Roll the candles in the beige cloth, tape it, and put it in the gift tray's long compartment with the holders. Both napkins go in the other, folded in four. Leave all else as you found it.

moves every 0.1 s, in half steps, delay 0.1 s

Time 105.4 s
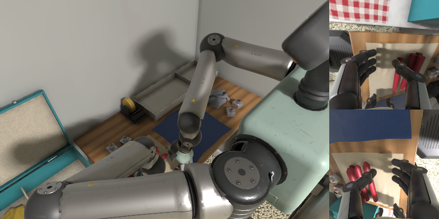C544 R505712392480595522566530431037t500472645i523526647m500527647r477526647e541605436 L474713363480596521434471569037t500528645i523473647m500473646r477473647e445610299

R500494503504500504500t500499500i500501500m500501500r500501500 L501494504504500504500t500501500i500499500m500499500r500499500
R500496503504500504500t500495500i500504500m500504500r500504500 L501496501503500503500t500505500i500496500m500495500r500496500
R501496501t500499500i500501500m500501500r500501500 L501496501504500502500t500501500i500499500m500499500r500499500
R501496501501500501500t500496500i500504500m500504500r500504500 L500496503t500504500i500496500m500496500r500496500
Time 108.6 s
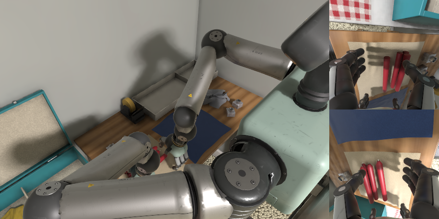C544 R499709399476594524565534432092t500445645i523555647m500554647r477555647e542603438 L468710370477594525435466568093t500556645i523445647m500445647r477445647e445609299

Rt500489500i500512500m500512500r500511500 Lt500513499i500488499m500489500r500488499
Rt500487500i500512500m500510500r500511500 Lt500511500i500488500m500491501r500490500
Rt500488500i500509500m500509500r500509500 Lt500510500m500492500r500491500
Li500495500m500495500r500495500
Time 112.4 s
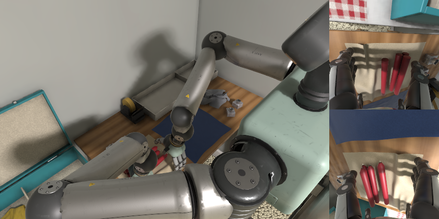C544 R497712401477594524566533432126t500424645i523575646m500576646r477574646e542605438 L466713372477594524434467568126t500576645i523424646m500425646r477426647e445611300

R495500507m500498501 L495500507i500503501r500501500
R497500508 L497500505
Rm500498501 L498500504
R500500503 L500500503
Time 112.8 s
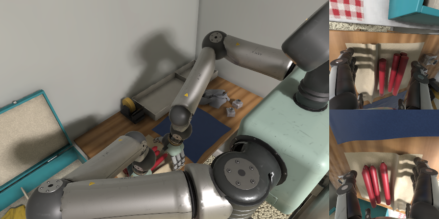C544 R496712402477594524566533432126t500424645i523574647m500575647r477574647e543605439 L465713373477594524434467568126t500576645i523425647m500426647r477427647e445611300

Rm500497500 Lr500499500
Ri500498500 L501500501
R501500501 Li500502500e499498501
hold
Ri500501500m500502500
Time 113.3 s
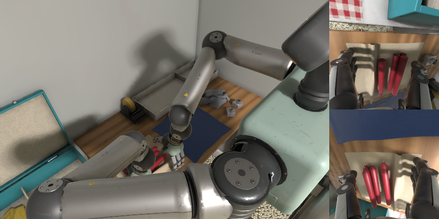C544 R496712402477594524566533432126t500424645i523573647m500572647r477573647e543605439 L464713374477594524435467568126t500576645i523426647m500426647r477426647e445610301

hold
Li500499500r500501500
R504500499i500501500r500500501 L504500499i500498500
R507500496 L506500495
R510500493 L510500491
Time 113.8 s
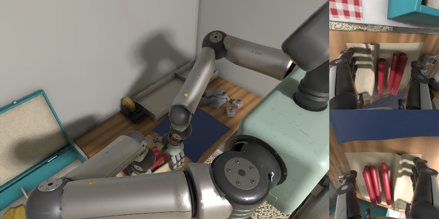C544 R496712402477594524565533432126t500424645i523574647m500574647r477573647e543605439 L465713374477594524435466568126t500576645i523426647m500427647r477426647e445610301

R512500489 L513500488
R515500487r500501499 L515500487
R516500485 L514500485
R515500487r500502498 L512500486m500499499
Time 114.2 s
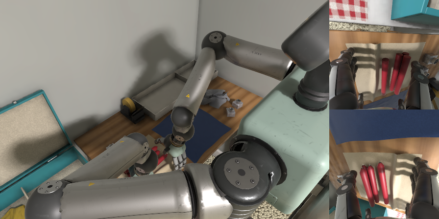C544 R498712400476594524565534432126t500424645i523574647m500574647r477572648e542605438 L467713371477594524435466568126t500576645i523426647m500428647r477427647e445611300

R512500489 L513500488
R512500492 L512500492m500498499
R509500495 L509500495
Lm500499500
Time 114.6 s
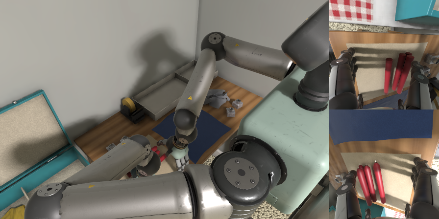C544 R500712398476594524565534432126t500424645i523574647m500574647r477574646e542605437 L468713369477594524435466568126t500576645i523427647m500427646r477427647e445611299

Rr500500501 Li500499499
hold
Li500498499
R501500501m500501499r500499500 L503500500
R492500509i500500499 L495500510
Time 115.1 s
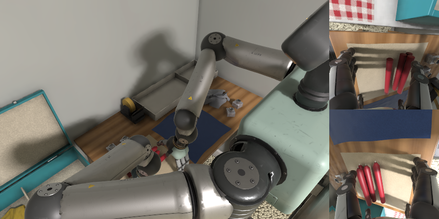C544 R500712398477594524565534432126t500424645i523574647m500573647r477575647e542605437 L469713369477594524435466568126t500576645i523427647m500426646r477427647e445611299

R483500518m500502499 L488500519
R479500522m500501500 L482500524i500499500
R479500522 L482500524
R488500513m500499501 L489500515i500501500e498494510
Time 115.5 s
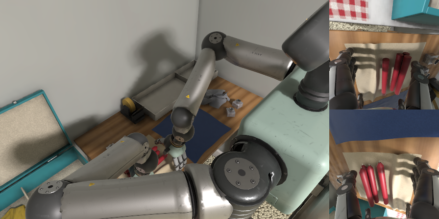C544 R497712401477594524566534432126t500424645i523574646m500575646r477574646e542605438 L466713372477594524435467568126t500576645i523424646m500425646r477426647e445611300

Rm500498501 Li500502501m500501501r500499500
Rm500497501 Li500503501
Rm500496501 Li500503501
L501500501i500503501m500502500
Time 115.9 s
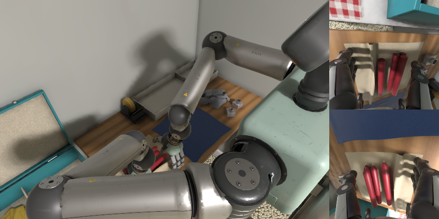C544 R495712403477594524566533432126t500424645i523574646m500576646r477574646e543605439 L464713374477594524435467568126t500576645i523424646m500425647r477426646e445610302

Rm500497501 Li500502501r500501500
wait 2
Rm500498501 Lm500499500
Rt500502500i500498500m500497501r500499500
Rt500502501i500498501m500498501
Rt500507503i500496502m500496502r500496502
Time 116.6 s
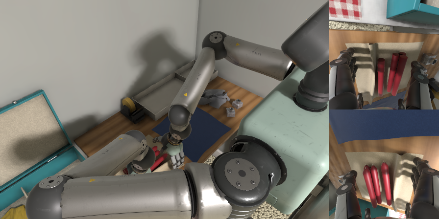C544 R495712403477594524566533432126t500425645i523573646m500573647r477574646e543605439 L464713374477594524435467568126t500576645i523426646m500426647r477426646e445610302

R503500500t500502500i500499500m500498500r500498500 Li500502501
Rt500504502i500497501m500497501r500497501
R503500497t500498499i500501500m500501500r500501500
R504502496t500501499i500498500m500498500r500499500
R506502495t500502499i500496500m500496500r500497500
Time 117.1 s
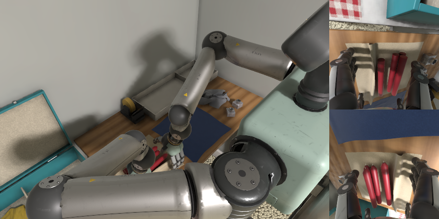C544 R495712403477594524565534432126t500429646i523570647m500572647r477571647e543605439 L464713374477594524435467568126t500576645i523426647m500426647r477426646e445610302

R509504495t500503499i500496499m500496499r500496499
R507504493t500503499i500497499m500494499r500494499
R507504493t500504500i500496500r500496500
R507504493t500506500i500495500m500495500r500495500
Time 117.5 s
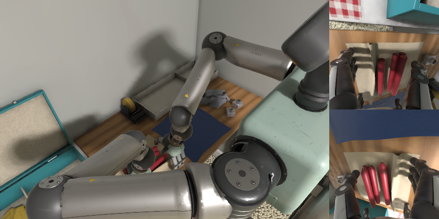C544 R496712401477594524566533432119t500431645i523566647m500568647r477568647e543606439 L464713374477594524435467568126t500576645i523426647m500426647r477426647e445610302

R510504493t500504500i500495500m500494500r500495500
R510506493t500505500i500496500m500494500r500496500
R507506493t500507500i500495500m500494500r500495500
R507506493t500509500i500495500m500494500r500495500
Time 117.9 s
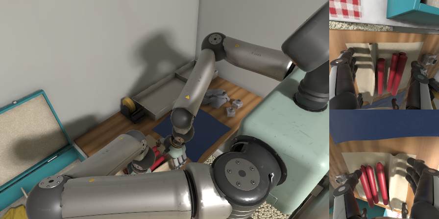C544 R498713400477594524565533432106t500437645i523559647m500560646r477560647e542606438 L464713374477594524435467568126t500576645i523426647m500426647r477426647e445610302

R507506496500500500500t500508500i500495500m500494501r500495500
R507506496t500508499i500495500m500494500r500495500 L501500499
R507504496500500500500i500495500m500494500r500495500
R504504496499500499500t500506500i500495500m500495500r500495500
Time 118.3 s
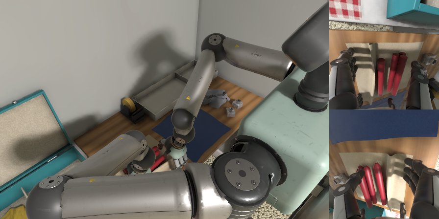C544 R499713399477595523566532432090t500445645i523553646m500553647r477554646e542607438 L464713374477594524435467568126t500576645i523426647m500426647r477426647e445610302

R504504496t500501500i500495500m500494500r500495500
R506504497499500499500t500502500i500495500m500495500r500494500e499500499
R507504496499500499500i500494500m500495500r500494500e499500499
R504502496497500497500t500505500i500494500m500495500r500494500e499502499
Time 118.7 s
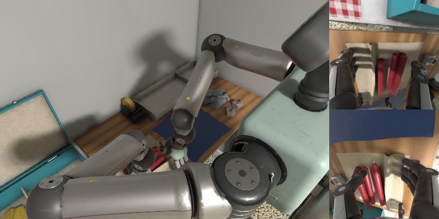C544 R499714398479595522566530432080t500449645i523547646m500547646r477548646e542607438 L464713374477594524435467568126t500576645i523426647m500426647r477426647e445610302

R504502496497500497500t500504500i500495500m500495500r500494500 L503500500
R504502496497500497500t500506500i500495500m500495500r500494500
R506502495t500504500i500495500m500495500r500495500
R507500496496500498500t500506500i500495500m500495500r500495500
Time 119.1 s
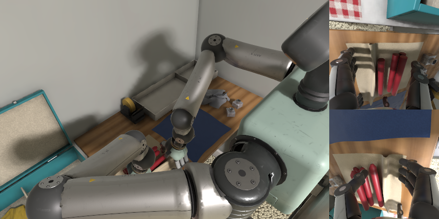C544 R500715397481596520567527431071t500453645i523541646m500541646r477542646e542608438 L464713374477594524435467568126t500576645i523426647m500426647r477426647e445610302

R506500497t500505500i500496500m500496500r500496500
R504502499497500497500t500505500i500496500m500496500r500495500
R506502497497500497500t500505500i500496500m500496500r500496500
R504500496496500496500t500505500i500495500m500496500r500495500
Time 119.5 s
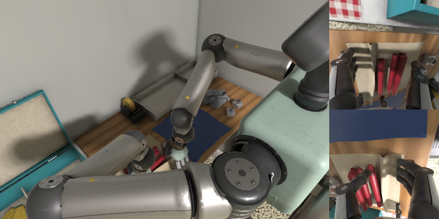C544 R501715397483597518567525430060t500458645i523536646m500536646r477536646e543608439 L464713374477594524435467568126t500576645i523426647m500426647r477426647e445610302

R506502497496500496500t500505500m500496500
R504504499493500495500t500505500i500496500m500496500r500496500
R504506499491500492500t500501500
R504508499486500488500t500505500 Li500501500
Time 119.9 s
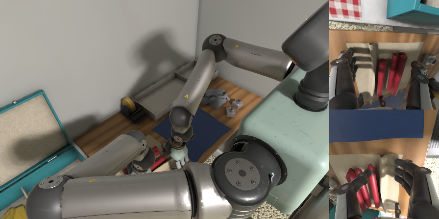C544 R501715396485598515568521430054t500461645i523532646m500532646r477532646e543608440 L464713374477594524435466568126t500576645i523426647m500426647r477426647e445610302

R504512499484500485500t500507500i500498500m500498500r500498500
R504514499485500486500
R506518497487500485500t500507500
R509520498488500487500
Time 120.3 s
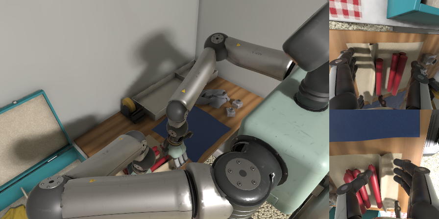C544 R501715396492599507569511428051t500461644i523530646m500530646r477530646e545609443 L464713374477594524435466568126t500576645i523426647m500426647r477426647e445610302

R510522496488500487500
R512524495489500488500
R513524494488500489500
R513526494
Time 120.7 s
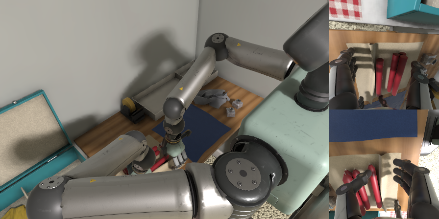C544 R501714396496600504569506428051t500461644i523529646m500529646r477529646e546609443 L464713374477594524435466568126t500576645i523426647m500426647r477426647e445610302

R513526494491498490500
R515526492491498490500
R513526491
R515526489491500490500
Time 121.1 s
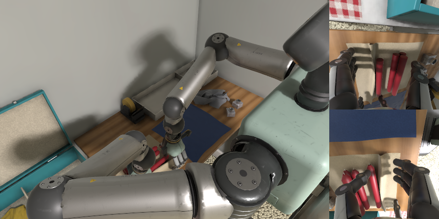C544 R501714396497600503569504428052t500460643i523529646m500529646r477529646e546609444 L464713374477594524435466568126t500576645i523426647m500426647r477426647e445610302

Li500500501
R516526491
R518526490
Li500500499
